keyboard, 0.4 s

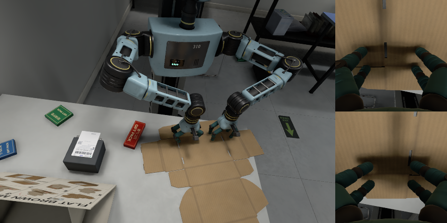R 165 742 498, 1 100 0, -98 1 -22, 55, tips 19 -35 119, 19 37 121, -19 37 121, -19 -37 121. L 340 747 532, 0 100 0, -98 0 -21, 80, tips 19 48 131, 19 -48 132, -19 -47 131, -19 47 131. Base. Camera 770, 8 75 66, 99 -11 0

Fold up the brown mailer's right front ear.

R> a8 r4 w3 x29 thumb 0 6 -3 index 0 -8 -4 middle 0 -8 -4 ring 0 8 -4 L> a4 r2 s3 z4 index 0 4 1 middle 0 3 1 ring 0 -3 1
